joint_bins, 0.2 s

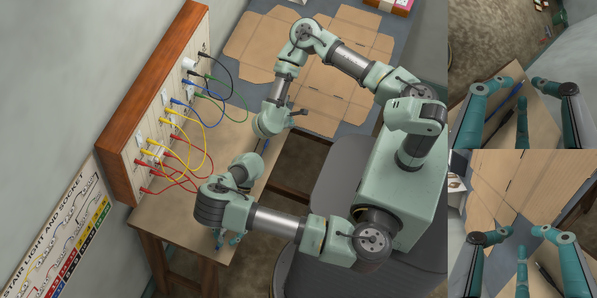R joints 90 24 -124 111 124 -131 49, 411 -278 49, 0 -71 -70, -1 70 -71, 36, tips 0 -26 147, 22 13 146, -22 13 146. L joints 93 11 -130 106 127 -119 47, 409 215 44, 0 72 -70, -1 70 72, 36, tips 0 26 146, 22 -13 147, -22 -13 146. Torso joints 364. Base. Camera 155 766 1660, 20 -45 -87, -91 -41 0

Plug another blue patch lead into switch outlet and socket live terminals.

128 128 128 128 128 128 128 64 128 128 128 128 128 128 128 128 128 127 128 128 127 128 128 128 65 128 128 128 128 128 128 128 128 128 128 128 128 128
